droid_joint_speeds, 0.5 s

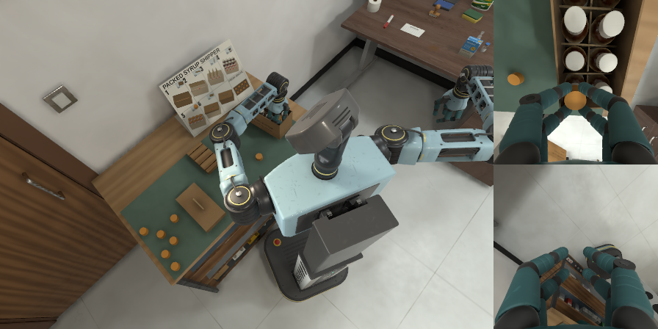R joints 77 125 -88 97 -84 81 -10, 187 -647 170, 0 0 -100, -95 32 0, 20, tips 19 -18 131, 19 18 131, -19 18 131, -19 -18 131. L joints 79 0 -83 67 -104 91 5, 493 -60 139, 2 -1 -100, 48 -87 2, 7, tips 19 11 131, 19 -13 130, -19 -13 130, -19 11 130. Torso joints 778. Base. Camera -213 237 1148, 47 -7 -88, -36 -93 -12

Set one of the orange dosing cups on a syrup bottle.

[0.00, 0.02, 0.00, 0.02, 0.00, 0.00, 0.00, 0.82, 0.000, 0.000, 0.000, 0.000, 0.000, 0.000, 0.000, 0.000, 0.000, 0.000, 0.000, 0.000, -0.01, 0.02, 0.14, -0.13, 0.21, 0.08, -0.15, 1.00, 0.002, 0.005, 0.002, 0.000, -0.006, 0.002, 0.000, -0.005, 0.002, 0.000, 0.007, 0.002, 0.001, 0.000, 0.000, 0.000]
